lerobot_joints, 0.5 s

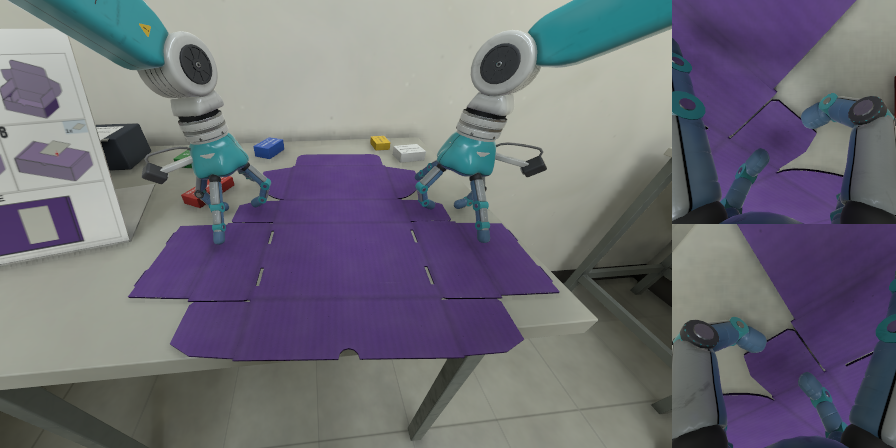R joints 79 47 -100 78 103 -55 -56, 512 -233 17, -3 14 -99, -13 98 14, 41, tips 0 -28 111, 96 0 108, 0 27 111, -96 0 108. L joints 94 21 -128 58 -39 45 114, 551 118 16, -1 -14 -99, 12 98 -14, 42, tips 0 27 111, 93 0 111, 0 -28 111, -93 0 111. Torso joints 466. Base. Head -6 38. Camera 163 -9 272, 78 -8 -62, -10 -99 0
{"right_j1.pos": 78.5, "right_j2.pos": 47.1, "right_j3.pos": -99.6, "right_j4.pos": 78.3, "right_j5.pos": 102.8, "right_j6.pos": -55.2, "right_j7.pos": -56.2, "right_grip.pos": 33, "right_thumb_x.pos": 0.0, "right_thumb_y.pos": -27.7, "right_thumb_z.pos": 111.1, "right_index_x.pos": 96.1, "right_index_y.pos": 0.0, "right_index_z.pos": 108.4, "right_middle_x.pos": 0.0, "right_middle_y.pos": 27.2, "right_middle_z.pos": 111.3, "right_ring_x.pos": -96.1, "right_ring_y.pos": 0.0, "right_ring_z.pos": 108.4, "left_j1.pos": 94.3, "left_j2.pos": 21.0, "left_j3.pos": -128.0, "left_j4.pos": 58.2, "left_j5.pos": -39.5, "left_j6.pos": 45.0, "left_j7.pos": 114.4, "left_grip.pos": 33, "left_thumb_x.pos": 0.0, "left_thumb_y.pos": 27.4, "left_thumb_z.pos": 111.4, "left_index_x.pos": 93.4, "left_index_y.pos": 0.0, "left_index_z.pos": 111.1, "left_middle_x.pos": 0.0, "left_middle_y.pos": -27.5, "left_middle_z.pos": 111.1, "left_ring_x.pos": -93.4, "left_ring_y.pos": 0.0, "left_ring_z.pos": 111.1, "t1.pos": 466.0, "forward.pos": 0.0, "left.pos": 0.0, "turn_left.pos": 0.0, "pan.pos": -5.9, "tilt.pos": 38.0}

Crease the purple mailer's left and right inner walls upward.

{"right_j1.pos": 77.7, "right_j2.pos": 46.5, "right_j3.pos": -99.5, "right_j4.pos": 77.1, "right_j5.pos": 102.5, "right_j6.pos": -54.8, "right_j7.pos": -56.7, "right_grip.pos": 34, "right_thumb_x.pos": 0.0, "right_thumb_y.pos": -27.8, "right_thumb_z.pos": 110.9, "right_index_x.pos": 96.5, "right_index_y.pos": 0.0, "right_index_z.pos": 108.0, "right_middle_x.pos": 0.0, "right_middle_y.pos": 27.1, "right_middle_z.pos": 110.8, "right_ring_x.pos": -96.5, "right_ring_y.pos": 0.0, "right_ring_z.pos": 108.0, "left_j1.pos": 93.0, "left_j2.pos": 20.4, "left_j3.pos": -128.0, "left_j4.pos": 56.9, "left_j5.pos": -39.7, "left_j6.pos": 44.7, "left_j7.pos": 113.9, "left_grip.pos": 33, "left_thumb_x.pos": 0.0, "left_thumb_y.pos": 27.8, "left_thumb_z.pos": 111.2, "left_index_x.pos": 96.3, "left_index_y.pos": 0.0, "left_index_z.pos": 108.3, "left_middle_x.pos": 0.0, "left_middle_y.pos": -27.6, "left_middle_z.pos": 111.0, "left_ring_x.pos": -96.3, "left_ring_y.pos": 0.0, "left_ring_z.pos": 108.3, "t1.pos": 465.8, "forward.pos": 0.0, "left.pos": 0.0, "turn_left.pos": 0.0, "pan.pos": -5.9, "tilt.pos": 38.0}
